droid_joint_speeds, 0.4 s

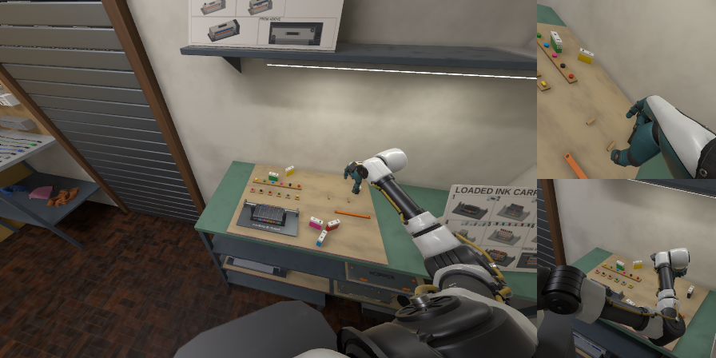R joints 10 55 94 46 -66 16, 482 -529 124, 0 1 -100, 98 -20 0, 44, tips 15 7 125, 15 87 125, 6 44 75, -10 40 67, -21 39 60. Torso joints 398. Base. Camera 74 -31 665, 69 -22 -69, -31 -95 0

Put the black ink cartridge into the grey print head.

[0.72, -0.34, -1.12, -0.43, 0.15, -0.30, 0.54, 0.000, 0.000, 0.000, 0.000, 0.000, 0.000, 0.000, 0.000, 0.000, 0.000, 0.000, 0.000, 0.000, 0.000, 0.000, 0.000, 0.000, 0.000, 0.000]
